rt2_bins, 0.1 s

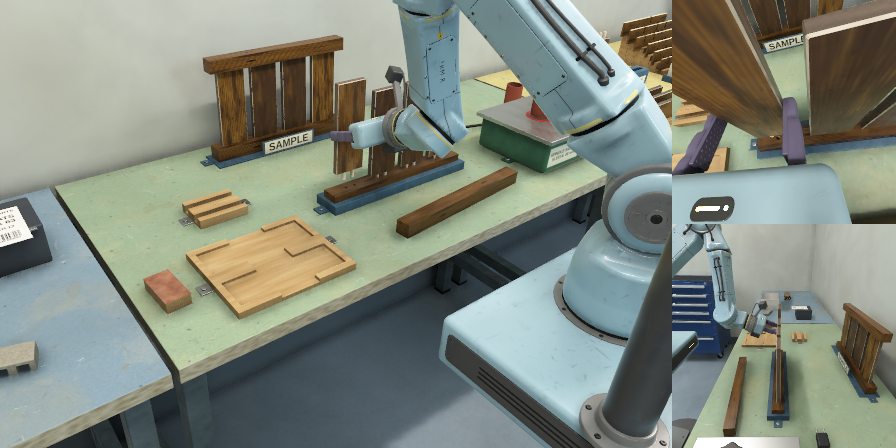R 587 26 155, 94 0 -34, 0 -100 0, 62. Base. Camera -206 688 592, 67 -51 -53, -59 -81 2

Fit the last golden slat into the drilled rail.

0 128 128 124 128 128 128 68 128 128 128
